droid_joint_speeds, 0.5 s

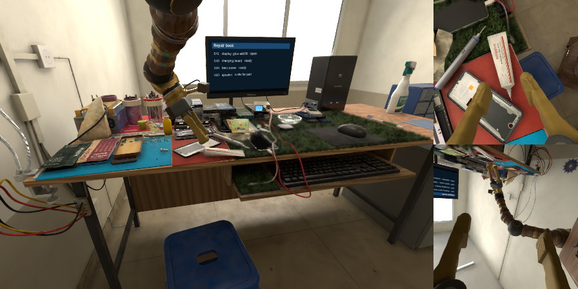R joints 125 40 13 114 60 -59 24, 417 -124 977, 11 99 -7, -99 12 6, 100. L joints 96 -3 -61 69 -78 81 -124, 582 385 836, 30 -42 -86, -81 -59 0, 46. Torso joints 353. Camera 165 52 1032, 76 52 -40, 56 -83 -1

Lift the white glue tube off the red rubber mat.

[0.00, 0.00, 0.00, 0.00, 0.00, 0.00, 0.00, 0.00, -0.15, 0.01, 0.06, -0.21, 0.06, -0.15, 0.09, 0.54, 0.000]
